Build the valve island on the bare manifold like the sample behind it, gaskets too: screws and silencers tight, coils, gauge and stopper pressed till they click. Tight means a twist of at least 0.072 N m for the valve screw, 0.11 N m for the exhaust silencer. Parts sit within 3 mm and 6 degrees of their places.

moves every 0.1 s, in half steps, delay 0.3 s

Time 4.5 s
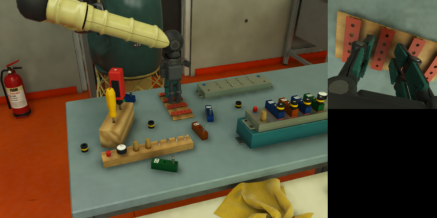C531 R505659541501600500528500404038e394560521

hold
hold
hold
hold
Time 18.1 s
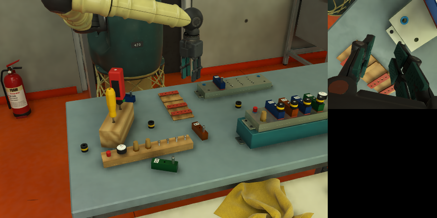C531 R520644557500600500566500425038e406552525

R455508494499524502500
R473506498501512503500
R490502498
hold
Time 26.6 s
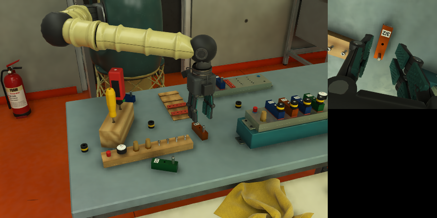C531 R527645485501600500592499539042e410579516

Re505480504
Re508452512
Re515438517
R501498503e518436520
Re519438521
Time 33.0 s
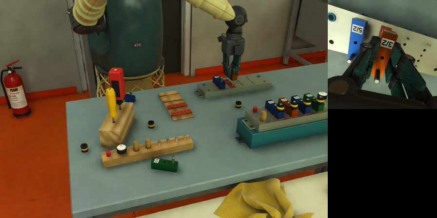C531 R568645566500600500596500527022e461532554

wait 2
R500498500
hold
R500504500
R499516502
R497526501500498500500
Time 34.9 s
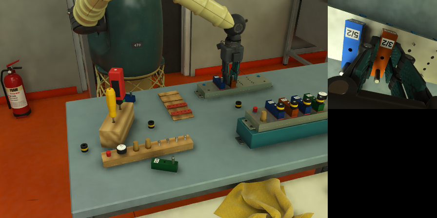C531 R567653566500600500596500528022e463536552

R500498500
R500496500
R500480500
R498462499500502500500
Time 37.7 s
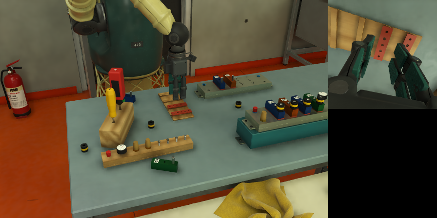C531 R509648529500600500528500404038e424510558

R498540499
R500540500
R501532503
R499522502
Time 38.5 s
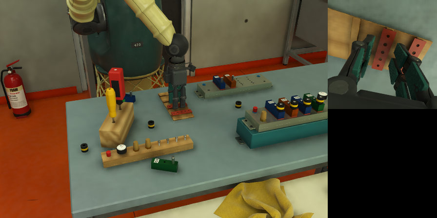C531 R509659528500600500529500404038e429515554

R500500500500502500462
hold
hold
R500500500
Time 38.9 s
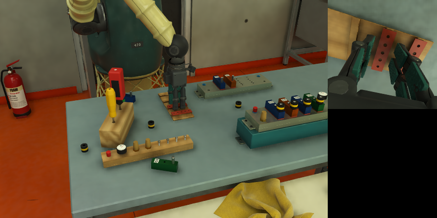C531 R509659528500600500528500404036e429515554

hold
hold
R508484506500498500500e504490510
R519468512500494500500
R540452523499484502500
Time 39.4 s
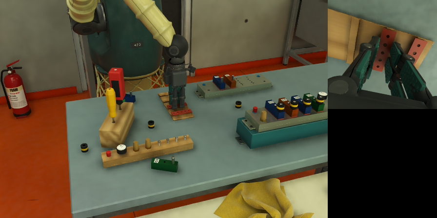C531 R509659529500600500528500404021e429515554

R561446536499470502500
R576444542500458500500e516498509
R582446547500450500500e520504504
R585448550500444500500e524512495
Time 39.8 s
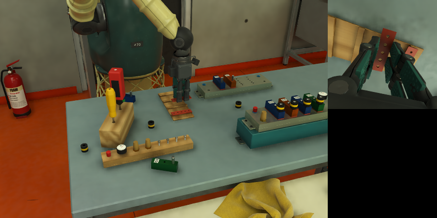C531 R517650533500600500540500408021e430512557

R587452551501442498500e528518490
R590458550503440499500e535524488
R592462551500436500500e543528490
R593470553500436500500e551532491
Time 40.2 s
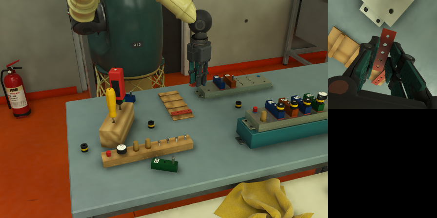C531 R535639544500600499572500431021e436514557

R595476554501436498500e557536493
R595486554501440498500e565540494
R595498554501442498500e572544497
R591520552500446500500e578552500
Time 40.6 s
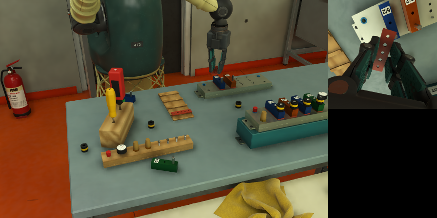C531 R555632555500600500596500472021e447521555

R582540549500452500500e577556501
R561554536499460497500e562554497
R537560521499470497500e542546493
R514552508501482498500e523532492
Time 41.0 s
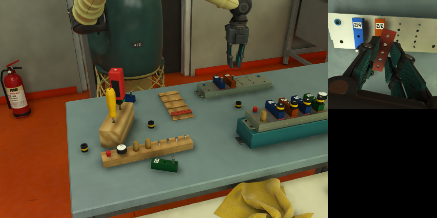C531 R574635566499600500599501512021e463532555

R504538502e511520494
R502518501
hold
hold
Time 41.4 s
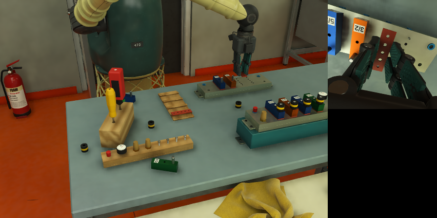C531 R579646569500600500596500527021e470539554

hold
R498512499500498500500
R499522497
R499530497
R498530499
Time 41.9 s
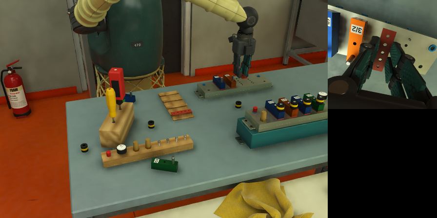C531 R579647569500600500596500527021e470540554

R499524502
R502516501
R500512500
hold
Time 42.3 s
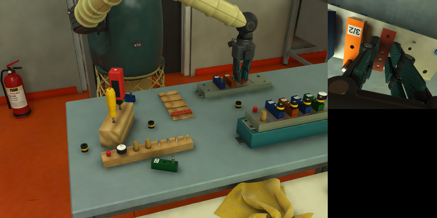C531 R579653569500600500596500528021e471543552

hold
hold
R500500500500500500510
R500500500500500500509
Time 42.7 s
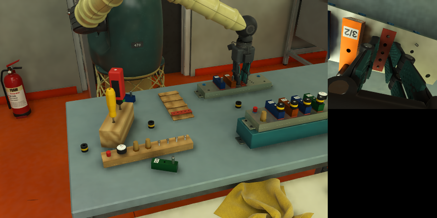C531 R579655569500600500596500528021e472544552

hold
R499500502
R499490502
R500472500e494482508
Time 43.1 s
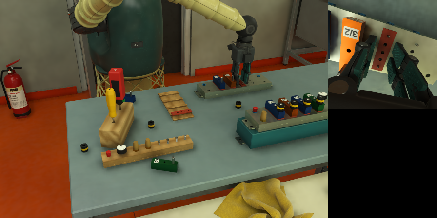C531 R579655569500600500596500528030e472544552

R496448498
R489424495
R467420486500496500512
R436434476500490500500e427456483
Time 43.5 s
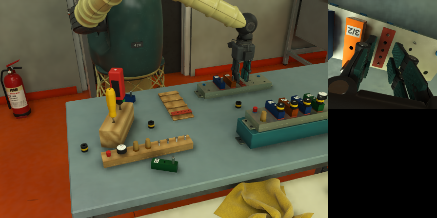C531 R579649569500600500596500528030e470541553

R413450469500486500500e411460474
R402464466500482500500e403470469
R397476466501480503500e399480467
R396484468501478503500e398486469
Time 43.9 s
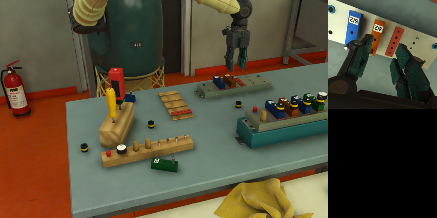C531 R567635564501600500594499534042e456532550

R395490472499478502500e396490468
R391494475499476502500e395494472
R391498477502476501500e394500474
R391504477502474501500e392506478
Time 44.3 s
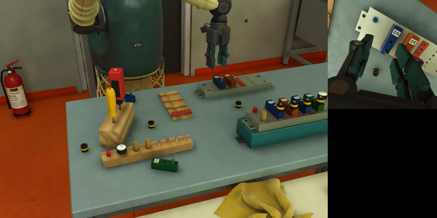C531 R545631558501600500588500548042e433528543

R392508479501474503500
R390510483499474502500
R391512486499476502500
R391516488499474502500e395516493
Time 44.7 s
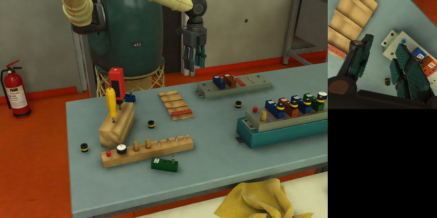C531 R522631553501600500577499564042e410529538

R393520493501474503500e396518496
R394522495501476503500e394524500
R392524495501478503500e393528504
R392526495499478502500e390530509
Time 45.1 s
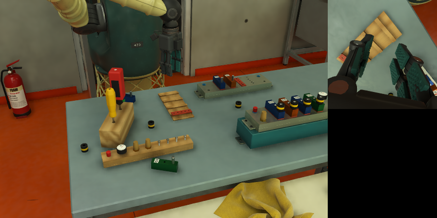C531 R499634550501600500564500577042e386533536

R393528497499480502500e391532514
R396528501501480503500e394536517
R405526500501484503500
R418522499500488500500
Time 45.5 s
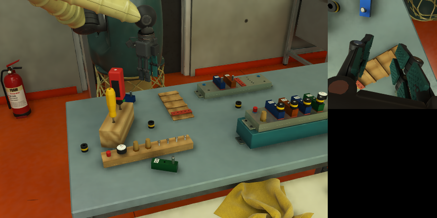C531 R475639549501600500551500586042e363540538

R436516498499492502500
R455510499
R475506498
hold
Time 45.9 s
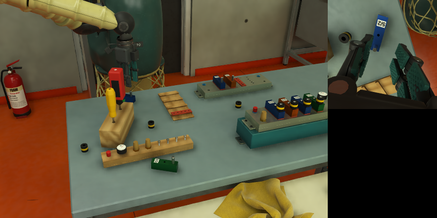C531 R457644549501600500542500591042e343547543

hold
hold
hold
R508512497
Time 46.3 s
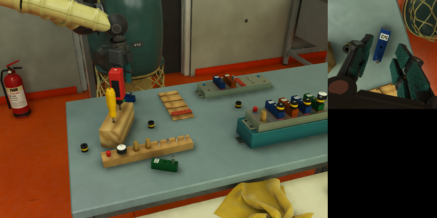C531 R454645548500600500542500591042e340548544

R514528493
R511544494
R505552498
R500548500
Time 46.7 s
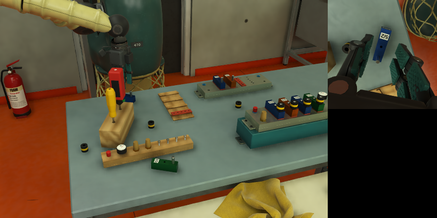C531 R455647548500600500542500591042e342549542

R500540500
R502528501
R501520503
R499512502
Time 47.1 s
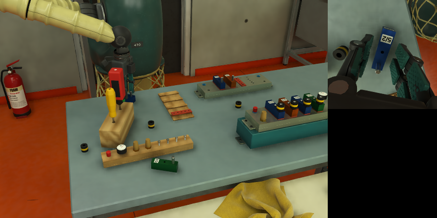C531 R456658547500600500542500591042e346552538

R500506500
hold
hold
R500500500500500500460
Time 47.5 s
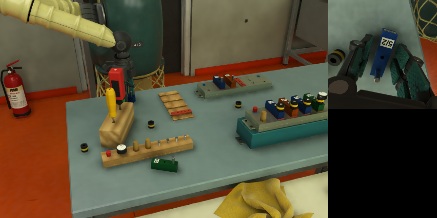C531 R456661547500600500542500591042e347554537

R500500500500500500460
R502500501500500500460
R502500501500500500469
hold
hold
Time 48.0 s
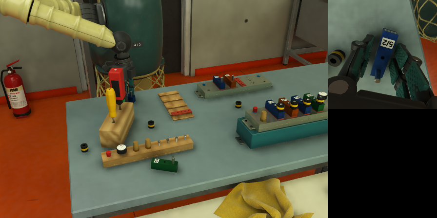C531 R456661547500600500542500591022e347554537

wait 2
R507482503
R520464504
R548452509500504500500
R576450514500510500500
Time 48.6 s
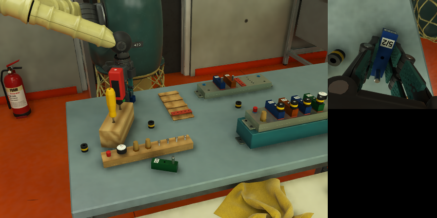C531 R456661547500600500542500591022e347553537

R597452516500516500500
R605458517500518500500
R607464518501520498500
R607468518501522498500
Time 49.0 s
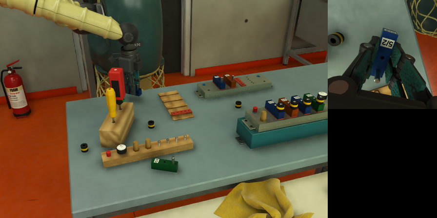C531 R468651549500600500546500589022e361544536

R609468519501524498500
R611470520501524498500
R609474519501524498500
R609474519498526499500
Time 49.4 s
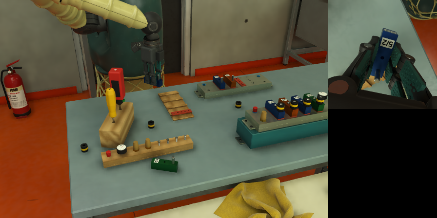C531 R491643553499600500560500580022e386537534

R610476517498526499500e607476518
R612478518499526497500e606480522
R611480520501526498500e603488523
R611482520501526498500e602492525
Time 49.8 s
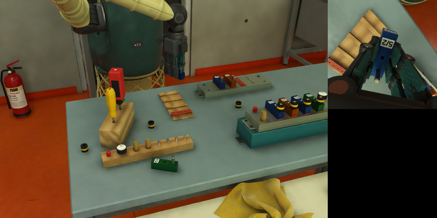C531 R515637558499600500574501568022e409532536

R613484518499524497500e603496527
R613486518498524499500e602500531
R612492518500524500500e601508533
R610500517499522497500e599514532
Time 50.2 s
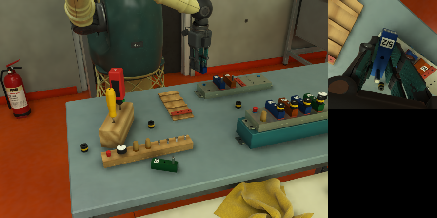C531 R539633562499600500585500552022e432530541

R610512517499520497500e599520532
R603524517499518497500e596528531
R583542514499514497500e579534524
R555552508499510497500e557534515
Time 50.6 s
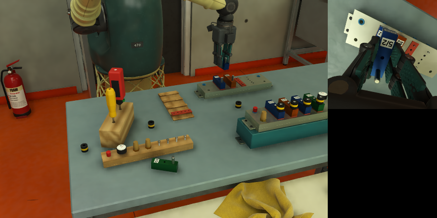C531 R563633566499600500593501537022e455533549

R528546501499508497500e534526506
R509534499e516516498
R501518498e505506498
hold
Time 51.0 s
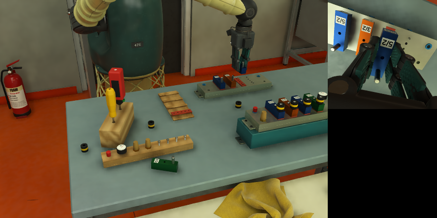C531 R579642569500600500596500528022e468540552

R498500499
hold
R498502499
R498510499
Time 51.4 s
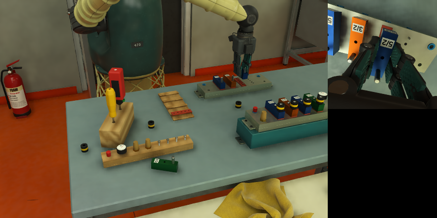C531 R579645569500600500596500527022e469541552

R499520502
R499526502
R500526500
R500522500
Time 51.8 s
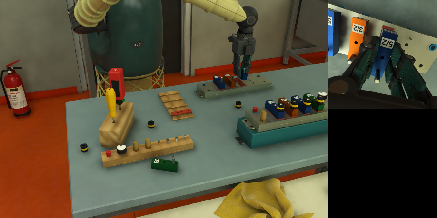C531 R579648569500600500596500527022e470542552

R500514500
R500508500
hold
hold
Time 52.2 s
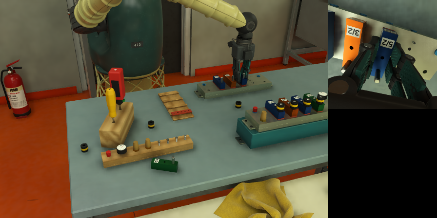C531 R579652569500600500596500527022e471544551

R500502500500500500510
hold
hold
hold
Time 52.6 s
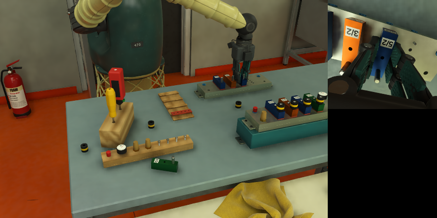C531 R579653569500600500596500527026e471545551

R499496502
R499480502
R496458498e488476508
R485432494500506500500e473460508
R470418490500514500500e456450506
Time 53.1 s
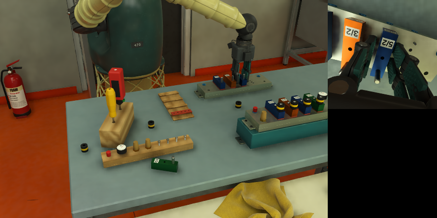C531 R579653569500600500596500527032e470544551

R440432478500530500500e435444499
R415458461500544500506e420442495
R402480449502554501500e415446496
R402494445502560501500e419454497
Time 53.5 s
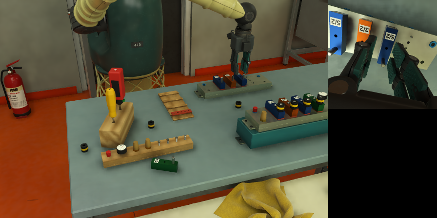C531 R575638567501600500598500520032e461534552

R406504440501564503500e426460500
R408510434501566503500e434464503
R411518431502568501500e440470504
R415522428500568500500e448474505
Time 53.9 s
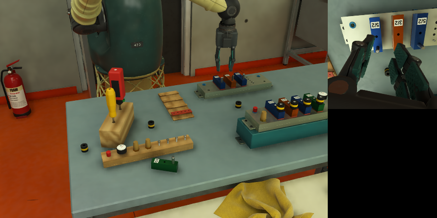C531 R554635556501600500598499479038e443523551

R419526424499568502500e457480504
R424528421499564502500e465486501
R429530419499560502500e469494496
R431530420499554502500e474498494
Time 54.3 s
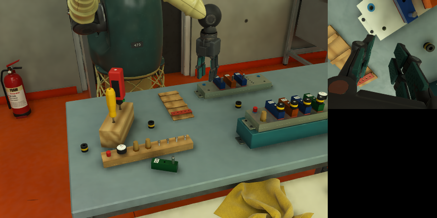C531 R535639541501600500575499434038e431518552

R441528428499544502500e479502493
R452522439500532500500e481504492
R464516457500518500500e483504493
R474510474499508502500e487502495
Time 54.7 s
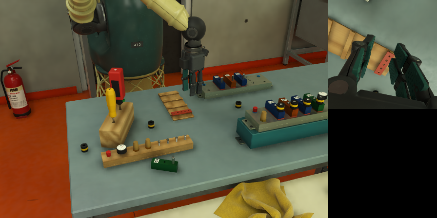C531 R520645524500600500540500409038e425517550

R487504488497504501500
hold
hold
hold
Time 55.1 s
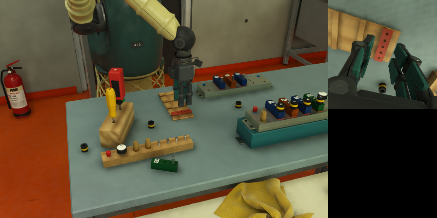C531 R513648516500600501529500404038e422518549

hold
R500514500
R497530501
R497540501
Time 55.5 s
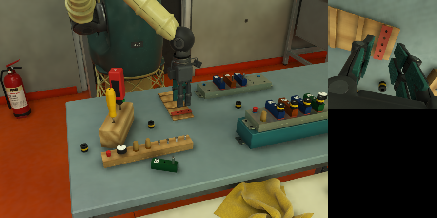C531 R513648515500600500528500404038e423518549

R500540500
R502532501
R500522500
R499512502
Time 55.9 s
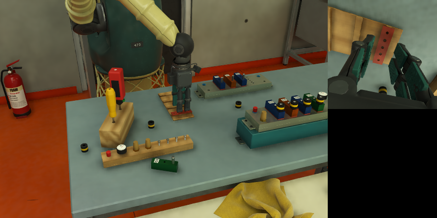C531 R512656515500600500528500404038e425521547

R499506502
R500504500e506498502
hold
hold
